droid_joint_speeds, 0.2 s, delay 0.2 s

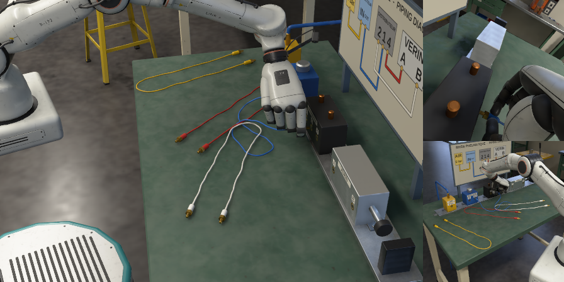R joints 21 60 52 -63 78 90, 743 -403 892, 15 -6 -99, -38 -93 0, 0, tips 25 52 154, 27 79 157, 10 64 89, -14 61 79, -31 59 72. Torso joints 538. Base. Camera 31 -1468 1778, 32 75 -58, 91 -42 -4

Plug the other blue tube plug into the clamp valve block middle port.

[0.01, -0.09, 0.19, 0.04, -0.29, 0.05, 1.00, 0.000, 0.000, 0.000, 0.000, 0.000, 0.000, 0.000, 0.000, 0.000, 0.000, 0.000, 0.000, 0.000, 0.000, 0.000, 0.000, 0.000, 0.000, 0.00]
